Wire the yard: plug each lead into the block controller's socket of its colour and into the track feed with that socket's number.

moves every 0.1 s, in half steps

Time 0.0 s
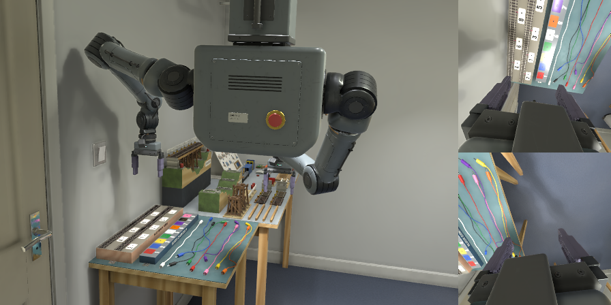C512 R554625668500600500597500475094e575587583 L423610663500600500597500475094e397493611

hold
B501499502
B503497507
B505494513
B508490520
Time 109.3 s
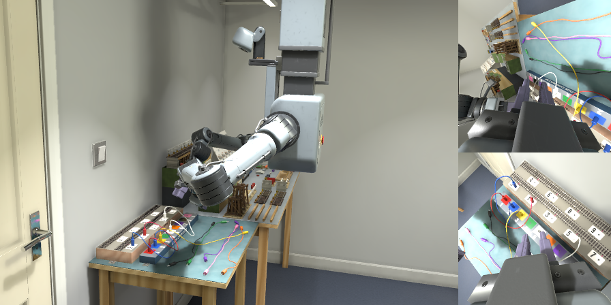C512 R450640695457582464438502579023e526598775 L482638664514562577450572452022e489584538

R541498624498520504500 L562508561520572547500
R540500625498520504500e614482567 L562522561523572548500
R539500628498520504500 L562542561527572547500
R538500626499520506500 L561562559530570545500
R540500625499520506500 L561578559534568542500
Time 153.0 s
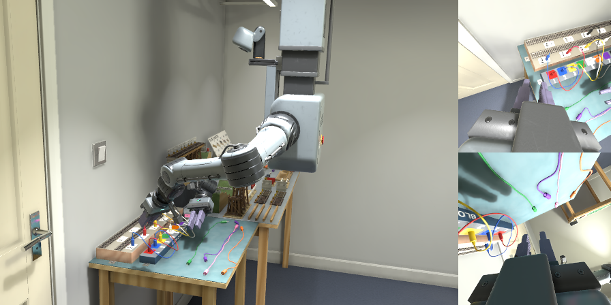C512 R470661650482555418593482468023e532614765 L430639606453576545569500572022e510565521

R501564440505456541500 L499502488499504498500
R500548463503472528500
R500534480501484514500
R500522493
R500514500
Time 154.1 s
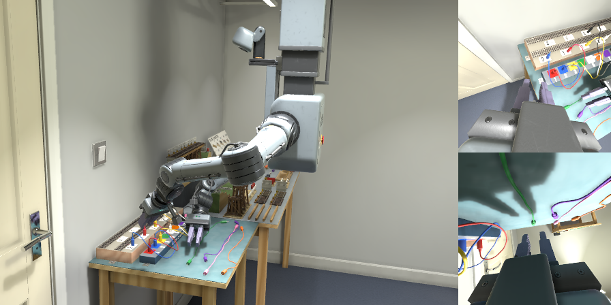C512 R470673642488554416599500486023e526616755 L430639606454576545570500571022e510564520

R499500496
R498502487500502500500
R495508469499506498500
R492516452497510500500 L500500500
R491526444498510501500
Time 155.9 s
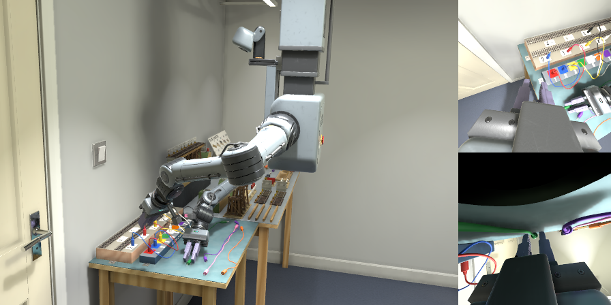C512 R467682627480552417597500477013e526622741 L430639606454576545570500571022e510564520

R503502500502500499500
hold
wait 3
R502498499
R502490499
R500472500
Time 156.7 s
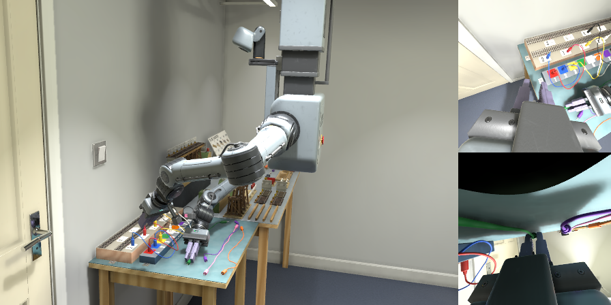C512 R468682627481553417597500477011e525622741 L430639606454576545570500571022e510564520

R497450502499502498500
R492430509498504491500
R486418515499508481500
R476414525499514468500
R469414533498520457500
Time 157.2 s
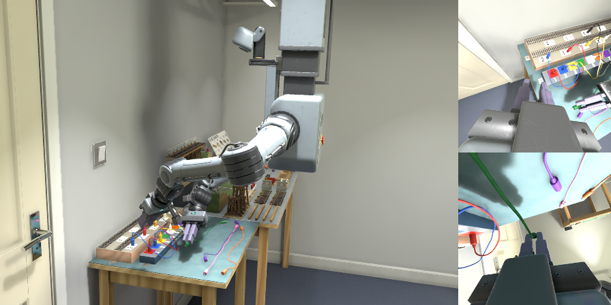C512 R465663631483555418594486470011e522617747 L430639606454576545570500571022e510564520

R465426540499526448500
R462442543500528446500
R460464544500530446500
R460482544501530447500
R462494543503532446500
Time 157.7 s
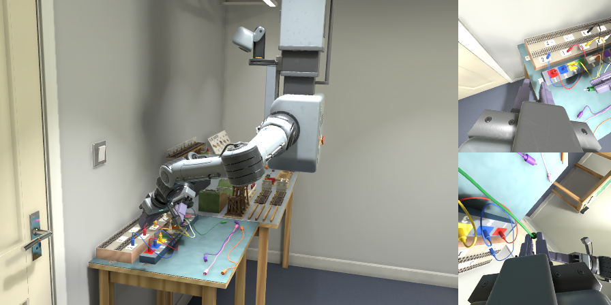C512 R454649642490562422565445448011e514609748 L430639606454576545570500571022e510564520

R461500541504536448500
R457502539505540449500
R456504535505546449500
R453502530503554450500
R452502526504560452500
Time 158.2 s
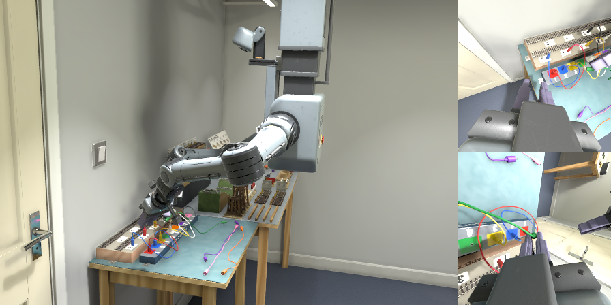C512 R442649652492569428506428431011e508605744 L430639606454576545570500571022e510564520

R449502522503564453500
R447502519500568453500
R447502516498574454500e493506470
R445502510497580455500
R443504507492588456500
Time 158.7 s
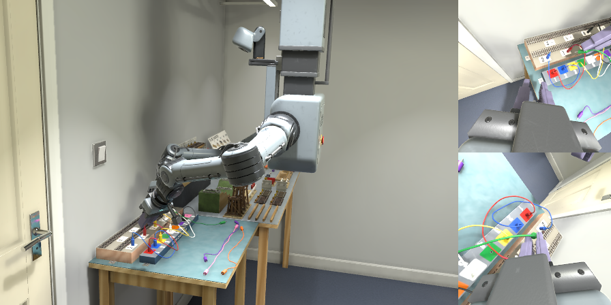C512 R428650657479576438433443453011e506605736 L430639606454576545570500571022e510564520

R441502504491594457500
R442502503489596458500
R442502503486596461500
R444504504484596465500
R444510504481596467500
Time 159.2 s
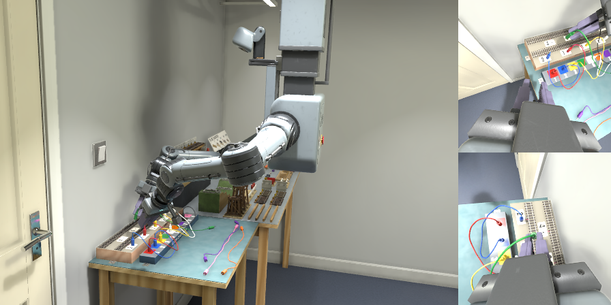C512 R411651658461582457410476536011e504605724 L430639606454576545570500571022e510564520

R450522502481590471500
R457534502483580477500
R470544503487558485500
R481546504491536492500
R490540503498518497500
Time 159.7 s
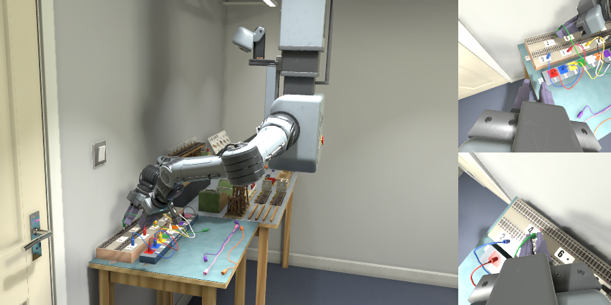C512 R401661659455585472447500585011e503604713 L430639606454576545570500571022e510564520

R497532500
R499522498500500500500
R500512500
R500506500
hold
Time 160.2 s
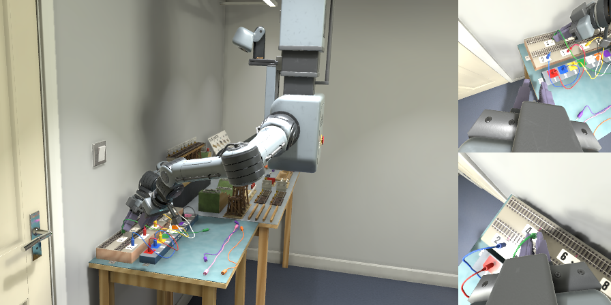C512 R401666659455585473449500586011e503604711 L430639606454576545570500571022e510564520

R500504500
hold
hold
hold
R500502500
R500506500498498501500
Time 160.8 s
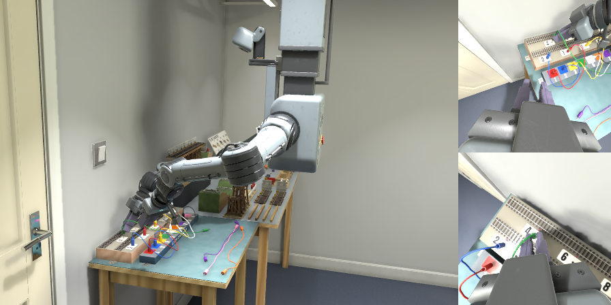C512 R401667659455585473449500586011e503604711 L430639606454576545570500571022e510564520

R500508500
R501508502
R500508500
R500508500
R501510502
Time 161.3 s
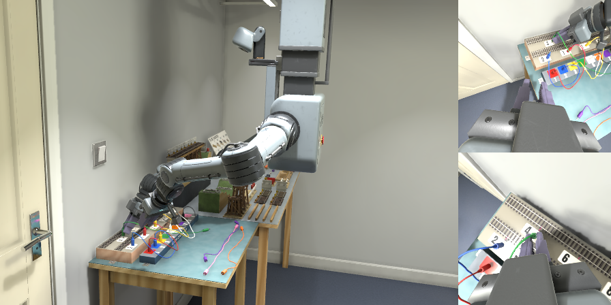C512 R401669659455585472449501586011e503604711 L430639606454576545570500571022e510564520

R501510502502500499500
R502508503
hold
hold
R505516504
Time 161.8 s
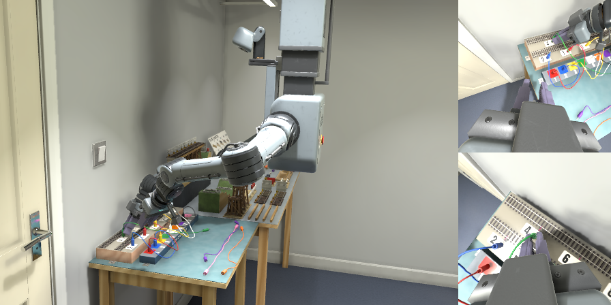C512 R401670659455585472448501586011e503604711 L430639606454576545570500571022e510564520

R508526504502502496500
R511532505
R512534506504500495500
R515532507
R515536507
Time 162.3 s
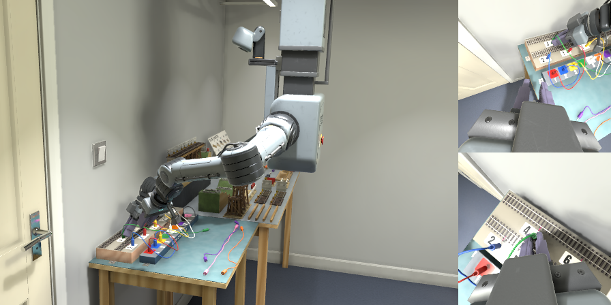C512 R401672659454584473449500586011e504605711 L430639606454576545570500571022e510564520

R515536507
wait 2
R511522505502500493500
R507512502502500496500
R503504500500500497500
R500498500
